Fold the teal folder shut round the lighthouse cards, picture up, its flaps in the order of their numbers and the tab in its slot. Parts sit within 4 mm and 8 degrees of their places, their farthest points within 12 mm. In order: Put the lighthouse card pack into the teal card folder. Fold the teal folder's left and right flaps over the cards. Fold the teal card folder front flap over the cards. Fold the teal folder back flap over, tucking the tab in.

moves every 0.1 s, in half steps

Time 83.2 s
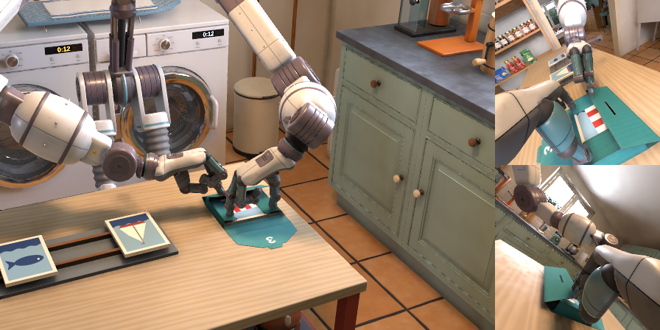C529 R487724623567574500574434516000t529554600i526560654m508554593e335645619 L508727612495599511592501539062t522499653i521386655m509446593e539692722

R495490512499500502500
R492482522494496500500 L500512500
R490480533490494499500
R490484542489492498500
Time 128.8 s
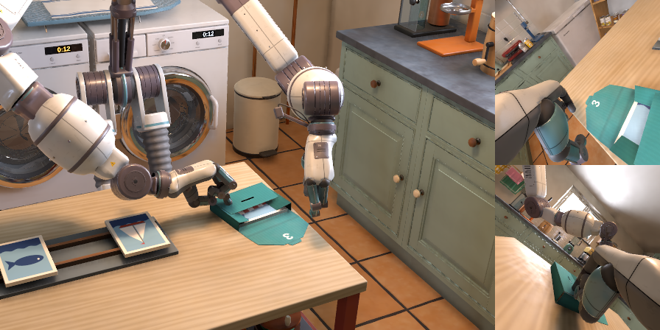C529 R492728618565575515569434532000t530555600i526560654m508554593e357632612 L543722608499599514490486599035t523480640i523404641m509446593e542695735

L498544499
L498552499
L498544499
L497538500
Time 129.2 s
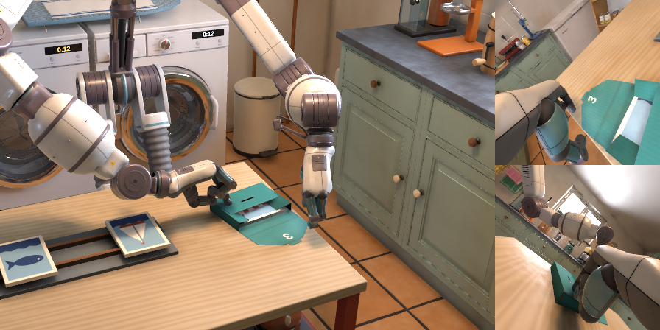C529 R492728618565575515569434532000t530555600i526559654m508554593e357632612 L543730608498599514490486598035t523480640i523404641m509446593e540698737

L496534502
L494522500
L494512500
L489510504
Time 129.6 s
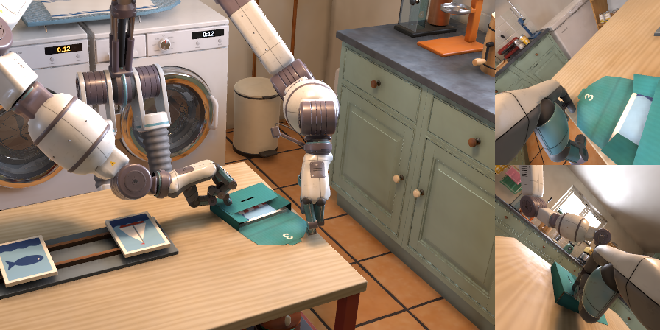C529 R492728618565575515569435532000t530555600i526559653m508554593e357632612 L542734608499599513489487599035t523480640i523404640m509446593e539699738

L486510504i500499501
L486510504
L487508502i499499502
Ri501494497 Li500499502
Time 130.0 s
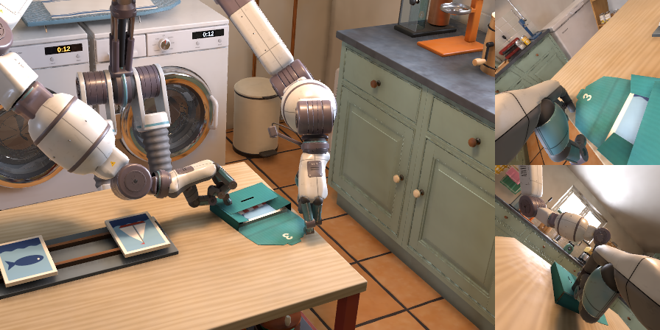C529 R492728618565575515569435532000t530555600i526559653m508554593e357632612 L540734609499599512489488599035t523480640i523403641m509446593e539700739

Ri501494497 Li500500502
Ri501493497
Ri501494498
Ri501492497
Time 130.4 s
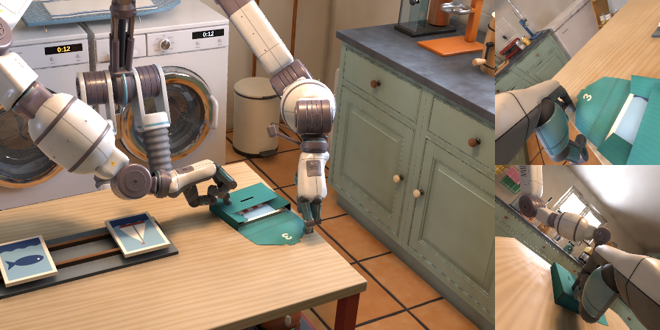C529 R492728618565575515569434532000t530555600i526558653m508554593e357632612 L540734609499599512489488599035t523480640i523403642m509446593e538700739

Ri501491496 L492506501i500501501
Ri502489496 L492500501
L492492501
Ri502489495 L493482499
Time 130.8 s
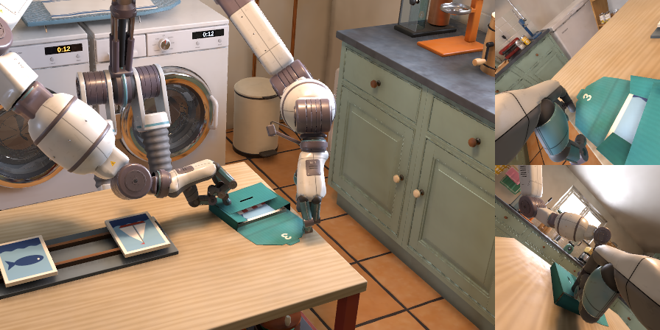C529 R492728618565575515569434532000t530554600i526557653m508554593e357632612 L540733609499599513489487599036t523480640i523401643m509446593e539700739

Ri501493496 L490470502i501503499
L489460506502502501500i501504499
Ri502491496 L487456512i501504498
Ri501492497 L480452517i501505498
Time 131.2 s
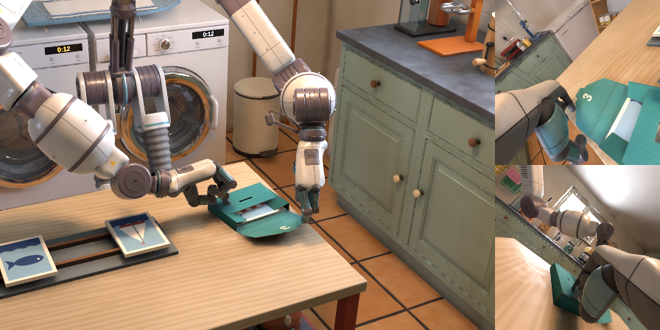C529 R492728618565575515568434532000t530555600i527556652m508554593e357632612 L538726610499599513489487599036t523480640i523401642m509446593e540698738

L475456523i501505498
Ri501490495 L473462525i501505499
L476472524
L482480518i500501500
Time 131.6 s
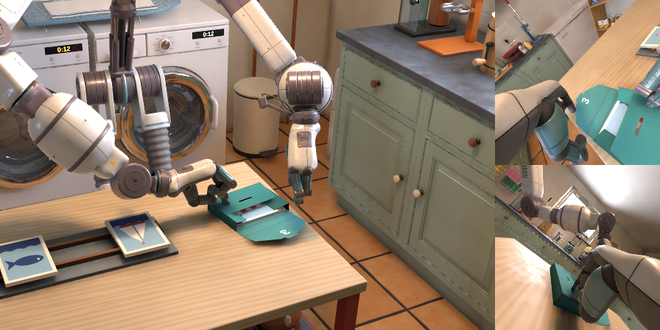C529 R492728619565575515568434532000t530555600i527555652m508554593e357632612 L533718615499599513489487599034t523480640i524406641m509446593e541698741

L491490511i499498500
Ri502490496 Li499497501
Ri502490495
Ri502490495
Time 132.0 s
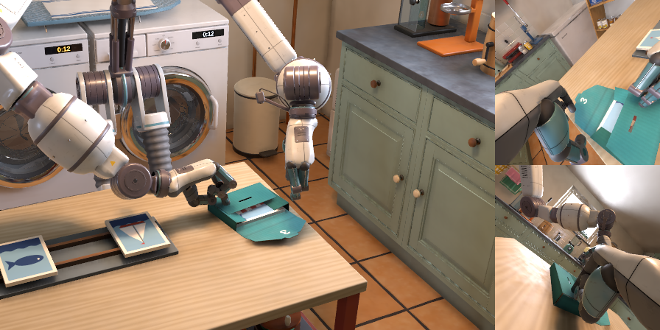C529 R492728618565575515569434532000t529554600i527555652m508554593e357632612 L532716617499599514490486599035t523480640i523404641m509446593e542698741

Ri502491496 L501502496t501497496i501502497
Ri501493497 L502506486497496500500t501494494i501505494
L501510474496492499500t501491494i502508494
Ri500492496 L502512464494490498500t501490497i502509497
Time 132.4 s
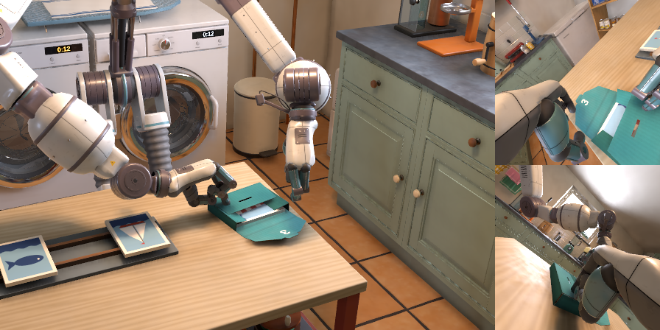C529 R492728618565575515569434532000t529554600i527555652m508554593e357632612 L532717615498599512487488598027t524475634i524409636m509446593e541699740

R498510499i501493496 L503512457491488498500t500492499i501510499
L504516453489486498500i500505500
L502518452487486497500t500497500i501505500
R498512499 L503516450488486495500t501500500
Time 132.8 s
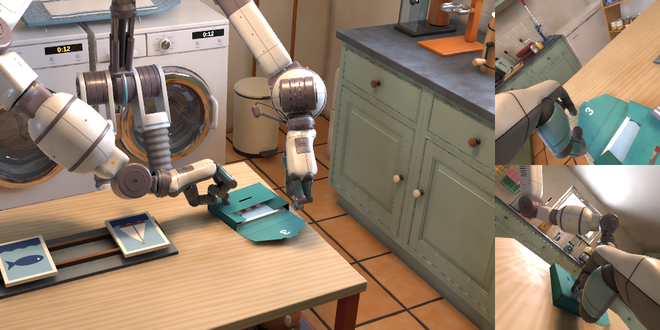C529 R492728618565575515569434532000t530555600i527555651m508554593e357632612 L533720605499600505478495597014t524467633i526418635m509446593e536701736

L502516449488486495500t500499500
Ri501492497 L502518452488486495500t500498500
Ri502491496 L501518456490486497500t500501500i500501500
Ri502490495 L501514462490488497500t500498499i500504499m500500499
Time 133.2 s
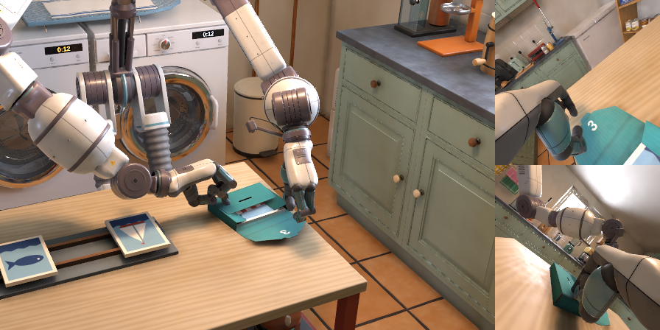C529 R492728618565575515568434532000t530555600i527555652m508554593e357632612 L533723595501600498468502595012t524465633i526420635m509446593e531702731

L502510467491490498500t500498500i499500500m499500500
Ri501489495 L502508483t500498499i500501499m500500499
Ri500489495 Lt500499500i500498500m500500501
L501502498t500499500
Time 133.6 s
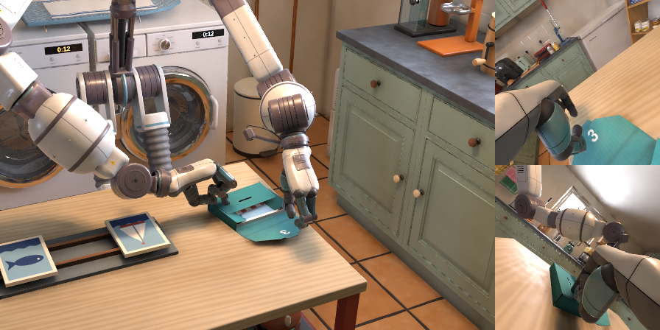C529 R492728619565575515568434532000t530554600i527554651m508554593e357632612 L534724591502600495464506593009t524464633i526421635m508446592e528703729

hold
R498512499
Ri501490495 L500516500497500497500
L499532502494500498500
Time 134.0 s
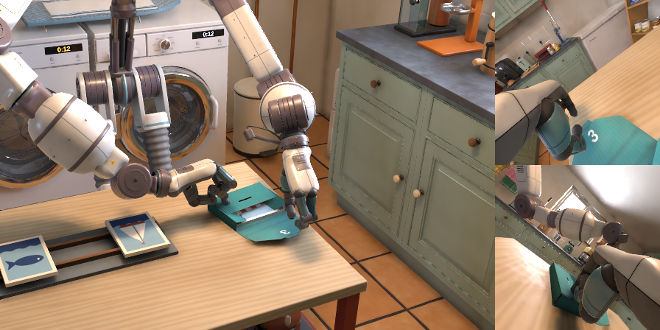C529 R493728618565575515569434532000t530554600i528554651m508554593e357632612 L534725591502600494464507593010t524463633i526420635m509446593e528704729

Ri501491495 L497540503494500498500
R498510499 L498534499494500498500
L497528497494500498500
L497522500494500498500
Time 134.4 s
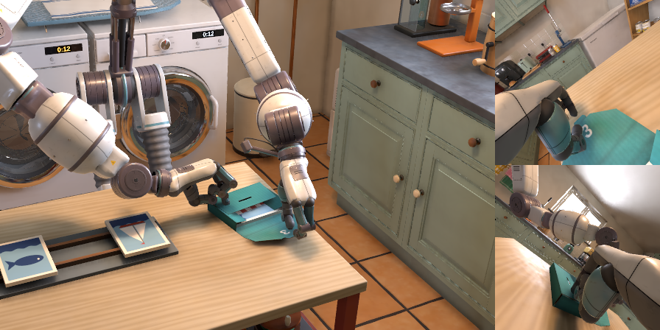C529 R493728618565575515569434532000t530555600i528553651m508554593e357632612 L533732591504599490464511593010t524463633i526420635m508446593e526707733

Ri501491496 L496512505
L493508508497500500500
Ri501490495 L493504508496500499500
Ri501489494 L493504508494500498500
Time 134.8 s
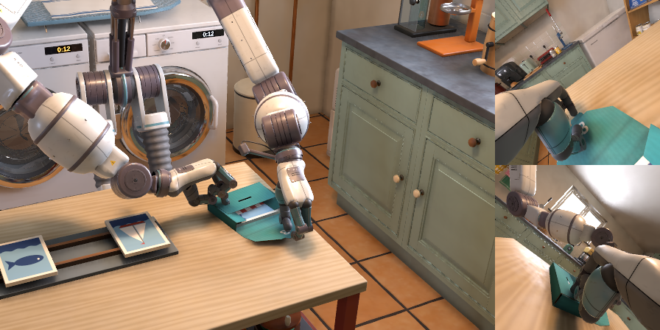C529 R493728618565575515569434532000t530554600i528553651m508554593e357632612 L532734592505599487464514592010t524463633i526420635m509446593e525708736

L493504508488500495500i500501500
Ri501491496 L493504508482500493500
Ri502492496 L492506506482500493500i500503499
L493506505488500495500t500501500i500503499
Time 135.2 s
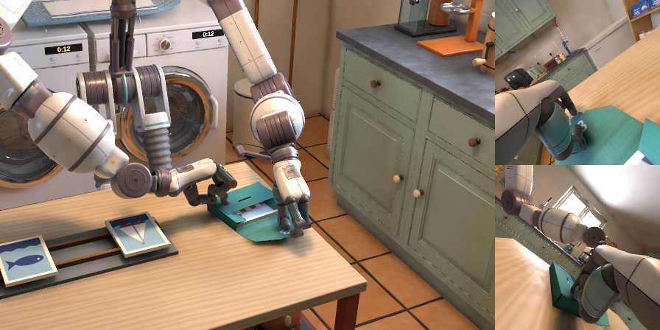C529 R492728618565575515569434532000t529554600i528552651m508554593e357632612 L532734593509597477464525590011t524463633i525417636m508446593e523711742

L493508505t500499500i501504498m500500499e501504517
Ri502493496 L492510506t500497499i501506497m500501496
L492512506506502502500t500495498i501509496
L491512508513502506500t500495498i502510496m500500496
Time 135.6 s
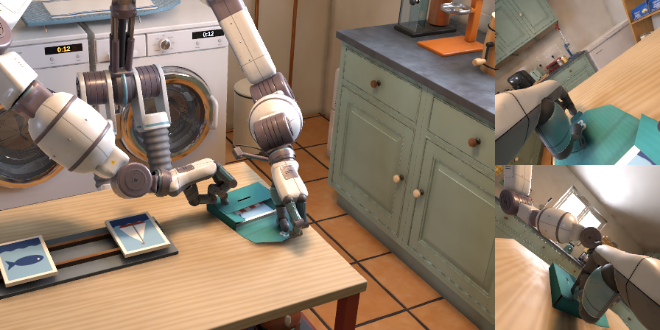C529 R493728619565575515569434532000t530554600i527551650m508554593e357632612 L531735594509597476464526590008t524460632i526417636m509446590e524712744

R498512496 L493508508520500507500t500497499i501507497m500500496
L496506505523500510500m500500496
Ri502492496 L499504502523500510500t500506502i499496502m500501504
L500504500525500508500i499495503m500500507
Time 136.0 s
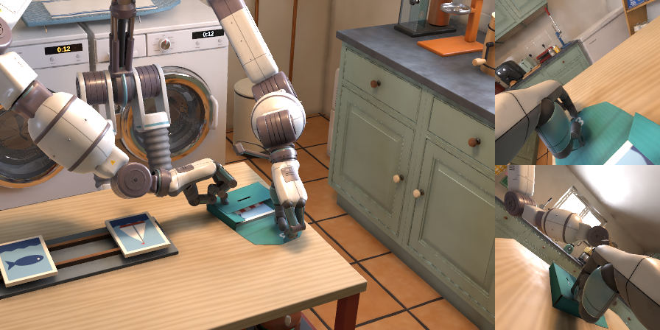C529 R492728619565575515568434532000t530555600i527552650m508554593e357632612 L529736596503599490464511593002t524458631i527424633m509447587e525709738

L501506498519500506500i499494504m500499506
L501506498i499495503m500499502
hold
hold
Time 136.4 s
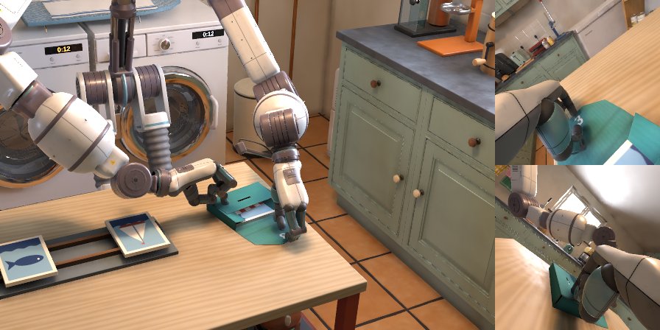C529 R492728619565575515569434532000t530555600i527551650m508554593e357632612 L529736597501600498464502593010t524463633i526419636m509446593e526707734

hold
hold
L501504496
Li500501500
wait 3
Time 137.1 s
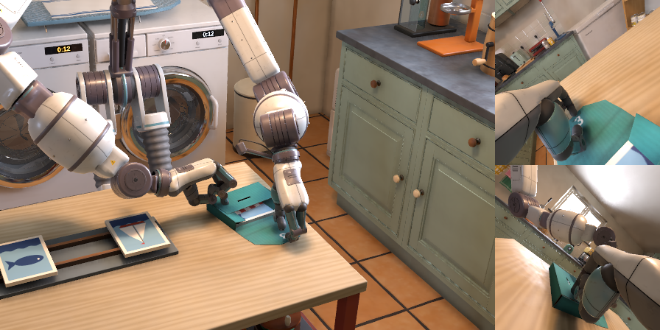C529 R492728619565575515568434532000t530555600i527551650m508554593e357632612 L529736596501600498464502593010t524464633i526419636m509446593e526707734

R498510496 L501488498497506503500t500503500i500497499
L501472498496512507500t500507501i499493499
L503464500495516509500t500510502i499489499
R497510497 L504468501495520509500t500509502i499490501
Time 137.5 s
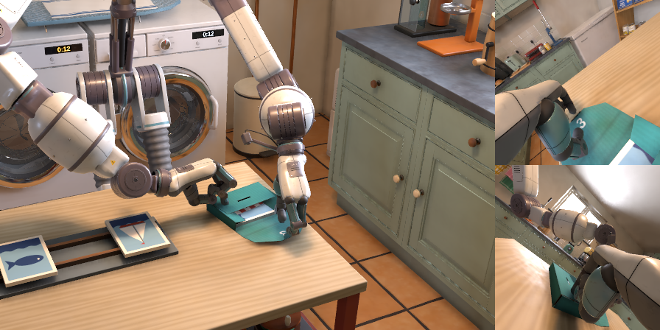C529 R493728619565575515569434532000t530555600i527551650m508554593e357632612 L529731596497600495472504596023t524472634i525411635m509446593e529706735

R493510496500500497500 L506476500494522510500t498511507i498491507
R491510495 L505480497494522510500t497511512i497491513
R490512497500498497500 L504488495492524512500t496510514i498494513
R491512498500498497500 L505486491492526512500t497505509
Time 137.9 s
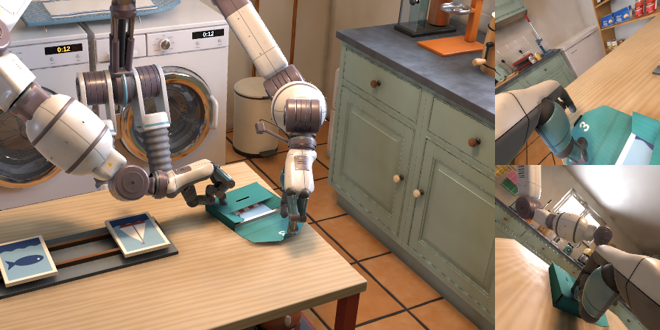C529 R491728618566573516567433532000t530555600i527552650m508554593e356633612 L529727596488599491488507599041t521485648i522400649m509446593e534703737

L511488491491528513500t498504505i499498504
R496512499 L510488488491528513500t500501501
L510492488490530515500t500501500
R497514500 L512492484490532515500t502499499
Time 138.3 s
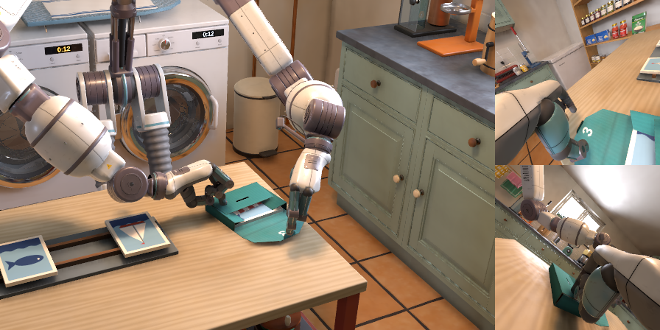C529 R491728618567572516566432532000t530555600i527553651m508554593e356633612 L531724593477597488509514599043t520486650i521398652m509446593e538699736

R497516500 L514492481490534515500
L513494479490534518500t500499500
R498518499 L514496478490536518500t500499500
L515498473490538518500
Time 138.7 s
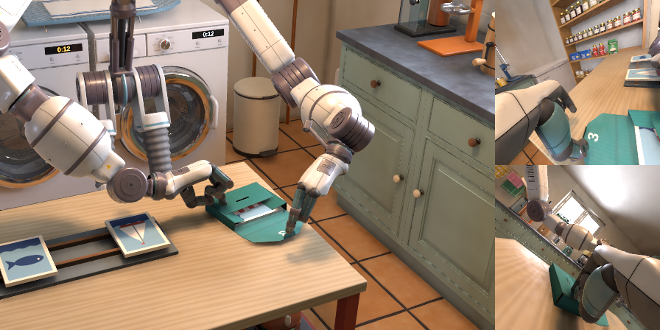C529 R491728618567572516566432532000t530555600i527553651m508554593e356634612 L532722589463592489531524592042t521485650i521398652m509446593e539695728

L515498471488540516500t500501500
L515500471488540516500
L514502475490534515500
L511500481492526512500
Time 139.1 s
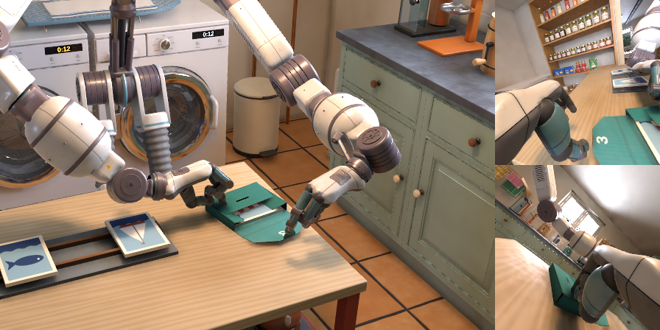C529 R491728618567572516566432532000t530555600i527554651m508554593e356634612 L534722584450586492550536578043t521486650i521398652m509446593e537686711

L506502490
R500516500
L501502498501500498500
hold
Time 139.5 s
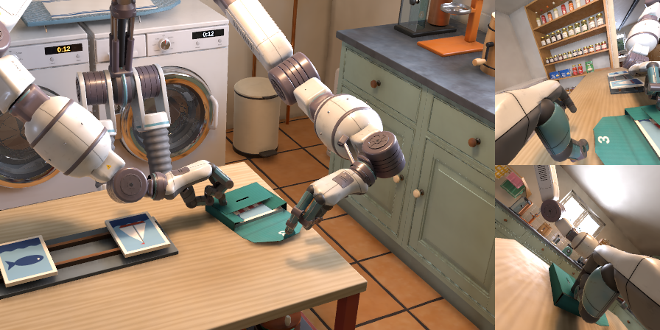C529 R491728618567572516566432532000t530555600i527553651m508554593e356634612 L534721584449586493553538576043t521486650i521398652m509446593e536683707

Lt498498500i500499500
Lt517490501i501487500m500499507
Lt551469496i504464494m498486538
Lt569444479i507447484m496434561
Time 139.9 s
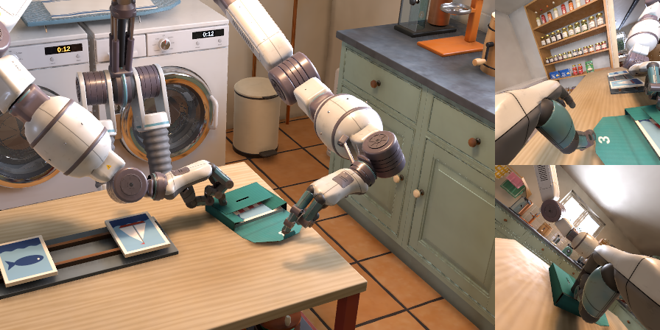C529 R491728618567572516566432532000t530555600i527553651m508554593e356634612 L535721584449586493553537576040t555469651i523374650m507442618e536683706

Lt554425458i513446475m498381535
Lt514420448m500381493
Lt482437457i509485489
Lt476465477i504491492m501485490
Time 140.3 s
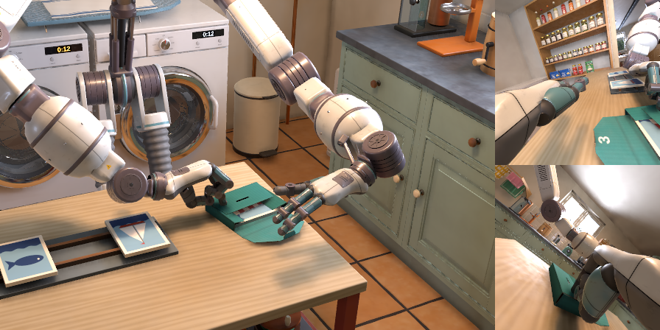C529 R491728618567572516566432532000t530555600i527553651m508554593e356634612 L535721584449586493553537576036t584379594i536329627m506315630e536683706

Lt485491497i498507507m500509507
Lt493516512i489544528m499558526
Lt488536517i488586534m500608500
Lt475550511i494595517m502609461
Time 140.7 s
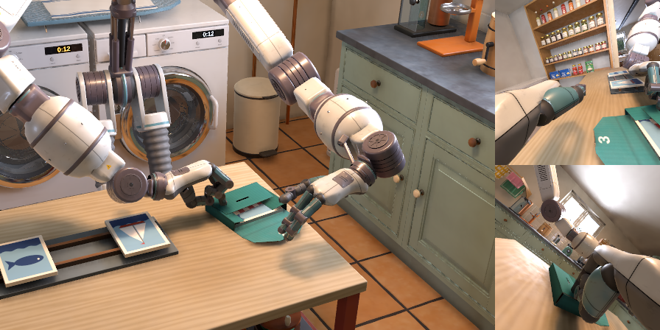C529 R491728618567572516566432532000t530555600i527553651m508554593e356634612 L535721584449586493553537576000t566397607i525390658m505403649e536683706

Lt463553497i499563502m503569443
Lt470539495
Lt481522494
Lt492506496i500503499m500501492
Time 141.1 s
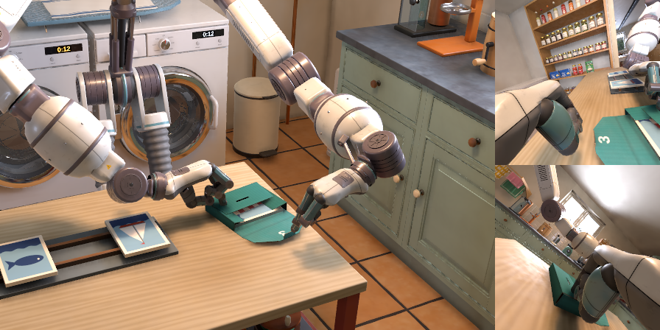C529 R491728618567572516566432532000t530555600i527553651m508554593e356634612 L535721584449586493553537576000t532443602i525434655m508445598e536683707

L501506498t496503497i501506499
L502524504t498502498
L501544508
R500514500 L499550510
